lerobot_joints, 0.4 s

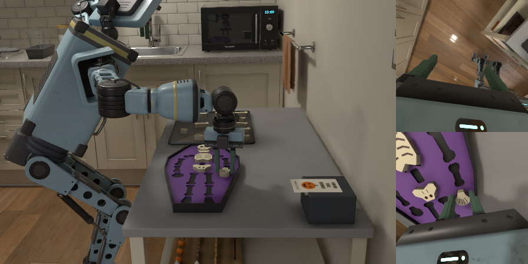R joints 132 97 -100 83 -90 88 -75, 360 -689 37, 1 1 -100, 87 -50 0, 33. L joints 38 120 20 104 126 -103 23, 376 441 322, 0 0 -100, 0 -100 0, 110. Torso joints 310. Base. Camera -89 -1840 555, 29 91 -31, 95 -31 -3
{"right_j1.pos": 131.8, "right_j2.pos": 97.2, "right_j3.pos": -100.2, "right_j4.pos": 82.7, "right_j5.pos": -90.1, "right_j6.pos": 87.8, "right_j7.pos": -74.6, "right_grip.pos": 30, "left_j1.pos": 37.5, "left_j2.pos": 120.5, "left_j3.pos": 20.0, "left_j4.pos": 104.3, "left_j5.pos": 126.5, "left_j6.pos": -103.0, "left_j7.pos": 23.0, "left_grip.pos": 100, "t1.pos": 310.0, "forward.pos": 0.0, "left.pos": 0.0, "turn_left.pos": 0.0}

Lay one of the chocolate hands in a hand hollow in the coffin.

{"right_j1.pos": 131.2, "right_j2.pos": 97.1, "right_j3.pos": -100.6, "right_j4.pos": 82.7, "right_j5.pos": -89.9, "right_j6.pos": 86.8, "right_j7.pos": -74.6, "right_grip.pos": 26, "left_j1.pos": 37.5, "left_j2.pos": 120.5, "left_j3.pos": 20.0, "left_j4.pos": 104.3, "left_j5.pos": 126.5, "left_j6.pos": -103.0, "left_j7.pos": 23.0, "left_grip.pos": 100, "t1.pos": 310.0, "forward.pos": 0.0, "left.pos": -0.2, "turn_left.pos": 0.0}
